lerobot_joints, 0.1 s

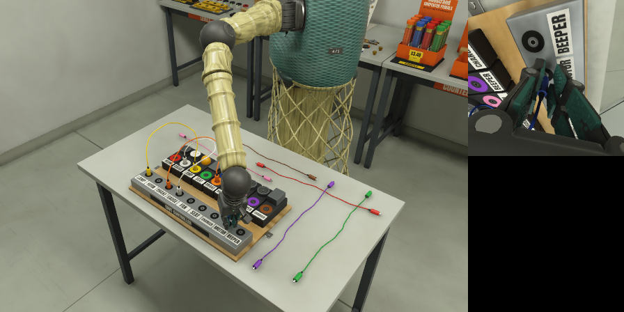R joints 104 35 31 61 129 73 -6, 838 -507 92, -30 -8 -95, 24 -97 0, 14. Torso joints 811. Base. Camera 1741 -568 1034, -80 7 -60, 10 100 -1
{"j1.pos": 103.7, "j2.pos": 35.1, "j3.pos": 30.7, "j4.pos": 61.3, "j5.pos": 128.7, "j6.pos": 72.6, "j7.pos": -6.4, "grip.pos": 13, "t1.pos": 810.8, "forward.pos": 0.0, "left.pos": 0.0, "turn_left.pos": 0.0}

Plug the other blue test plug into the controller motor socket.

{"j1.pos": 102.9, "j2.pos": 35.0, "j3.pos": 30.8, "j4.pos": 60.8, "j5.pos": 128.7, "j6.pos": 72.2, "j7.pos": -6.5, "grip.pos": 0, "t1.pos": 810.9, "forward.pos": -0.1, "left.pos": 0.0, "turn_left.pos": 0.0}
